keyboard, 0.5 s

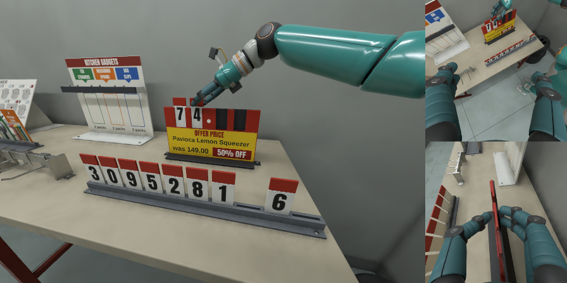R -46 57 450, -76 61 23, 29 0 96, 14, tips 0 -17 145, 12 14 146, -12 15 146. L -332 -228 67, 37 76 53, 72 13 -69, 126, tips 0 75 145, 12 -74 147, -12 -74 147. Base. Head -5 23. Camera 1054, 0 39 92, 100 0 0

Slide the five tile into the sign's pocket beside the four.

R> a1 r29 s2 z8 middle 0 -1 1
